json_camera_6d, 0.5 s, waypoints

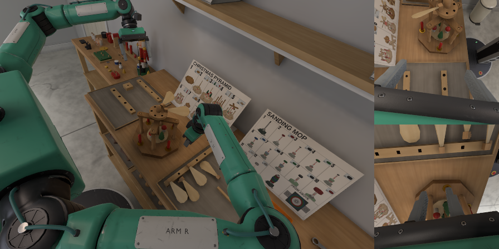R 11 73 754, -30 52 80, -66 49 -57, 34. L -237 -329 840, 20 94 27, -84 31 -45, 110. Base. Camera 773, 14 -65 -74
{"right": {"position": [0.011, 0.073, 0.754], "rotation": [0.692, 0.695, -0.196, -0.657, 0.494, -0.570], "gripper": 0.034}, "left": {"position": [-0.237, -0.329, 0.840], "rotation": [0.504, 0.139, -0.852, -0.840, 0.307, -0.447], "gripper": 0.110}, "base": [0.000, 0.000, 0.000]}

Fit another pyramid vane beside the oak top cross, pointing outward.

{"right": {"position": [0.016, 0.167, 0.785], "rotation": [0.651, 0.651, -0.390, -0.741, 0.433, -0.513], "gripper": 0.034}, "left": {"position": [-0.237, -0.329, 0.840], "rotation": [0.504, 0.140, -0.852, -0.840, 0.307, -0.447], "gripper": 0.110}, "base": [0.000, 0.000, 0.000]}
